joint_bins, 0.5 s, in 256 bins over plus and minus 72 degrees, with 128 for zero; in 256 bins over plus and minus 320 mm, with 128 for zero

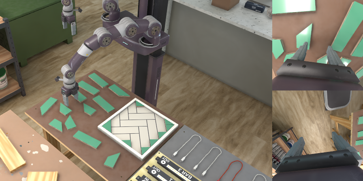R joints 39 13 26 123 0 19 -39, 281 -370 215, 0 -1 -100, 0 100 -1, 94. L joints -12 78 7 49 0 46 110, 586 82 49, 0 0 -100, -99 -15 0, 66. Torso joints 823. Base. Camera 1296 1315 1382, -54 -52 -66, -73 68 6

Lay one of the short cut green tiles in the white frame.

128 128 128 128 128 128 128 255 138 107 142 154 128 111 122 179 128 128 128 128
